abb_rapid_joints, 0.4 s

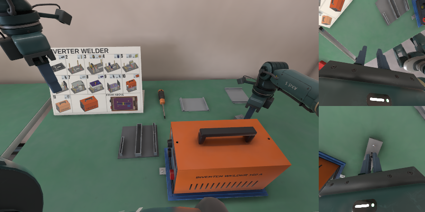R joints 84 12 -93 29 -88 83 -48, 642 -198 854, -1 1 -100, 91 -41 -2, 8. L joints 151 78 -123 116 -67 110 9, 329 370 1097, -1 0 -100, -50 -87 0, 30. Torso joints 361. Base. Head 17 41. Camera 110 25 1297, 72 23 -66, 30 -95 0
T_ROB_R: MoveAbsJ [83.7,11.5,-93.3,29.3,-88.5,83.1,-48.0], vmax, fine, tool0;
T_ROB_R: g_MoveTo 7.9;
T_ROB_L: MoveAbsJ [150.6,78.3,-122.7,116.2,-67.4,109.5,8.5], vmax, fine, tool0;
T_ROB_L: g_MoveTo 29.8;
Set_torso [360.9];
Set_base [0.0,0.0,0.0];
Set_head [17.5,41.1];

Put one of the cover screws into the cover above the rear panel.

T_ROB_R: MoveAbsJ [87.7,18.5,-93.0,42.4,-88.3,86.6,-56.0], vmax, fine, tool0;
T_ROB_R: g_MoveTo 0.0;
T_ROB_L: MoveAbsJ [150.6,78.3,-122.7,116.3,-67.4,109.5,8.5], vmax, fine, tool0;
